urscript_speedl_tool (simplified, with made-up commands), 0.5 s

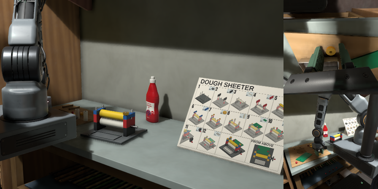R -420 457 1542, 0 100 0, -86 0 51, 39. Base. Camera 483, 0 22 98, 100 0 0

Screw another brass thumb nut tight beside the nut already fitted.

speedl(in_tool([0.000, 0.000, 0.005, 0.00, 0.00, 0.00]), a=5)
rq_move(226)
set_base([0.000, 0.000, 0.000])
